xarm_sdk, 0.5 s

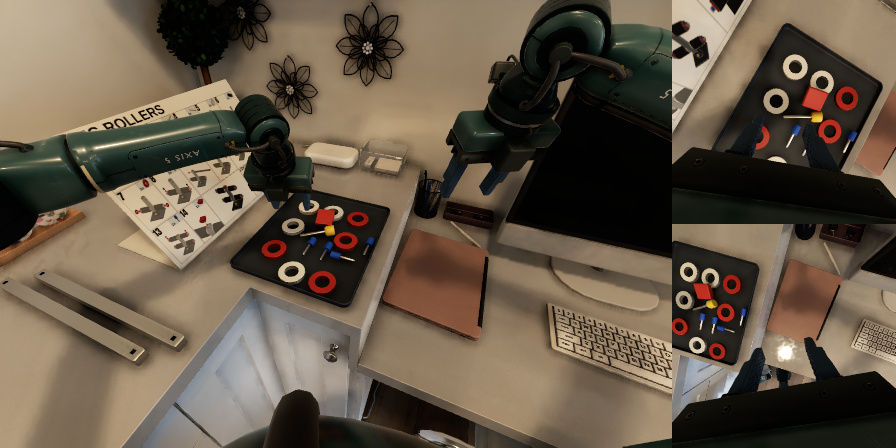R 449 -256 212, 28 -1 -96, -1 -100 0, 56. L 583 26 111, 38 -10 -92, -22 -98 1, 54. Base. Head -7 40. Camera 114 -10 442, 76 -9 -64, -12 -99 0
right.set_servo_cartesian([449.1, -255.6, 212.2, 179.8, -16.4, -0.5])
right.set_gripper_position(432)
left.set_servo_cartesian([582.8, 26.2, 111.1, 179.2, -23.1, -12.2])
left.set_gripper_position(420)
base.move(0.0, 0.0, 0.0)
head.move(-6.9, 40.0)

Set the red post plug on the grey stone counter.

right.set_servo_cartesian([449.0, -255.6, 212.3, 179.9, -16.4, -0.5])
left.set_servo_cartesian([633.7, -42.9, 80.6, 179.2, -26.0, -16.2])
base.move(0.0, 0.1, 0.0)
